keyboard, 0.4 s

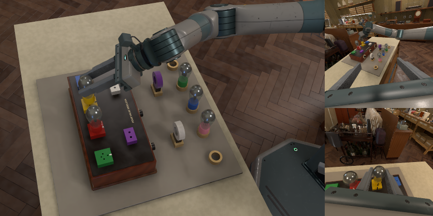R -151 762 595, -81 58 -6, -7 1 100, 41. L 435 646 364, -68 42 60, 66 0 76, 128. Camera 949, 6 82 57, 100 -8 0

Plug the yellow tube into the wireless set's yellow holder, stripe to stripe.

R> f7 s1 x10
